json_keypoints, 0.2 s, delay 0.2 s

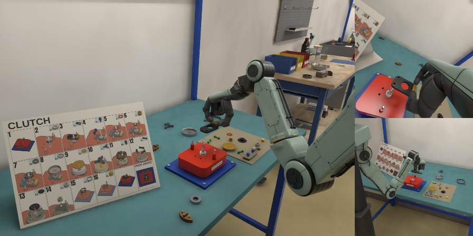R 584 -194 168, 6 10 -99, 97 -23 3, 12, tips 23 35 129, 23 76 130, 8 54 76, -14 51 67. Base. Camera 134 635 587, 56 -73 -39, -79 -61 3
{"arm": {"points": [576.9, -206.4, 286.9, 568.2, -190.4, 167.3, 598.9, -197.7, 168.2], "thumb": [22.6, 34.6, 128.6], "index": [23.4, 76.3, 130.4], "middle": [8.4, 54.3, 75.5], "ring": [-13.6, 51.3, 67.2]}, "base": [0.0, 0.0, 0.000]}

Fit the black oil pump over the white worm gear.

{"arm": {"points": [589.0, -182.9, 265.4, 583.0, -168.8, 146.0, 603.0, -170.0, 146.5], "thumb": [22.5, 43.9, 125.1], "index": [25.0, 66.1, 126.0], "middle": [8.4, 54.4, 75.5], "ring": [-13.5, 50.5, 67.7]}}
